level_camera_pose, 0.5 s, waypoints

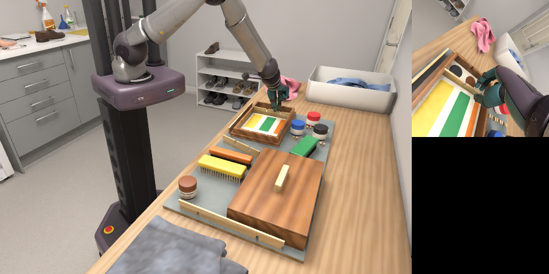R 302 491 1082, 18 98 -5, 48 -4 88, 13, tips 15 33 124, 24 61 126, 6 61 126, -10 40 66, -22 40 59. Base. Camera 1359, 0 51 86, 100 0 0
R575623520518598495548496588013t500500500i500500500m500500500r500500500l500500500 B500500500

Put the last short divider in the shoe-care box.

R545620478526596487563494578013i500501500l500500499
